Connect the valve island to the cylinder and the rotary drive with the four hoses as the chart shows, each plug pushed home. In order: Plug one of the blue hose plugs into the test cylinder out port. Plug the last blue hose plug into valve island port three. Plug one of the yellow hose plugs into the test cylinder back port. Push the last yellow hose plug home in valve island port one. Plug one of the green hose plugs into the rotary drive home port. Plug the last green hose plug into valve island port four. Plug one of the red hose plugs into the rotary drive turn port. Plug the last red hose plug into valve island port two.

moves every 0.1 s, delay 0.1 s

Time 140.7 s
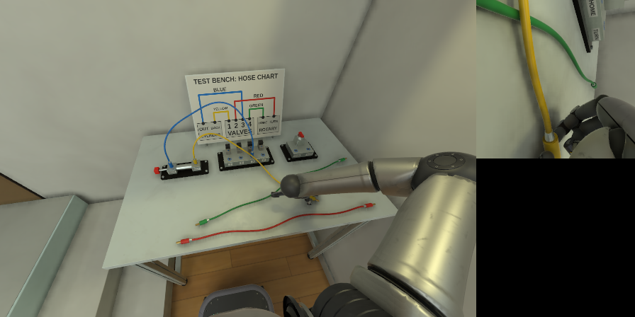C548 R572646328547584473550499586005t514526591i515549592m506537563r491534556e587558289

Rt501506496i501494496r500500497
Rt501505497i501495497m500500497
R499498499t500504499i500496499m500500497r500500498
R499496499t500503500i500497500r500500498
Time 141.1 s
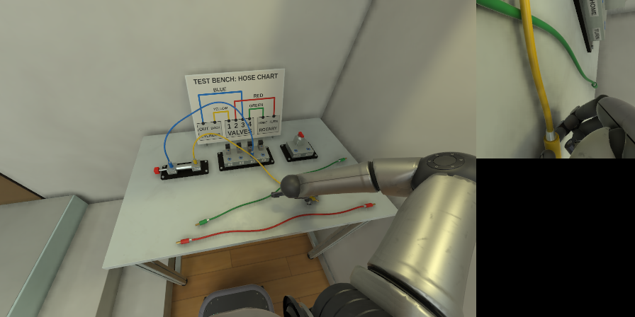C548 R572646327547584473550499586004t515526590i515548591m506537560r491534553e587558289

R499492499m500500497r500500498
R500488500i501497498r500500498
R500488500m500500498r500501498
R500491499
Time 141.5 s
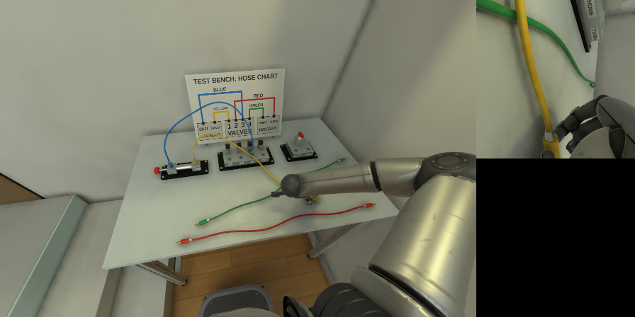C548 R572644327547584473550499587004t514526591i515549592m506537557r491534551e588557288

R499495499
hold
hold
hold
